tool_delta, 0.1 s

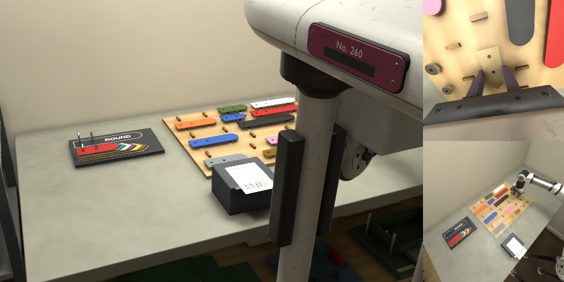R 326 588 1310, 0 100 -1, -38 1 93, 39. Base. Camera 620, 0 45 89, 100 -1 0

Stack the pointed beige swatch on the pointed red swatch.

R501500486500500500491 B500500500
